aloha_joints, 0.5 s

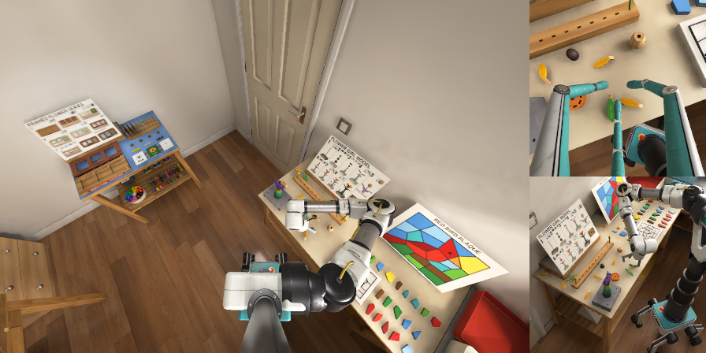R joints 74 49 -106 129 -130 101 97, 326 -261 74, 17 -43 -88, -96 13 -25, 41, tips 0 -27 199, 23 14 199, -23 13 200. Torso joints 418. Base. Camera 51 -8 1156, 49 1 -87, 2 -100 0
[1.285, 0.849, -1.848, 2.257, -2.262, 1.769, 1.688, 0.23, 0.000, -0.027, 0.199, 0.023, 0.014, 0.199, -0.023, 0.013, 0.200, 0.418, 0.000, 0.000, 0.000]

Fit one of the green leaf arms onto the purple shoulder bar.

[1.356, 0.500, -2.018, 2.124, -2.200, 1.825, 1.002, 0.23, 0.000, -0.027, 0.199, 0.023, 0.013, 0.199, -0.023, 0.014, 0.200, 0.418, 0.000, 0.000, 0.000]
